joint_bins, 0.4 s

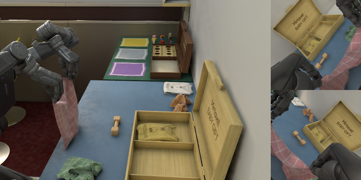R joints 141 44 -93 124 -83 77 -117, 403 -94 1057, 0 0 -100, 94 34 0, 0, tips 13 46 123, 22 49 125, 3 49 126, -13 47 122, -27 49 110. L joints 116 43 -65 125 88 -96 63, 402 106 1054, 0 1 -100, -94 34 1, 0, tips 15 -39 125, 21 -48 125, 6 -53 127, -13 -47 122, -28 -49 109. Torso joints 180. Base. Camera 800 -956 1561, -8 88 -47, 100 9 -1

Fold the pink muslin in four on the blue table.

128 130 127 127 127 129 128 1 128 128 128 128 128 128 128 128 128 128 128 128 128 128 128 128 132 129 127 128 128 128 0 128 128 128 128 128 128 128 128 128 128 128 128 128 128 128 128 128 128 128
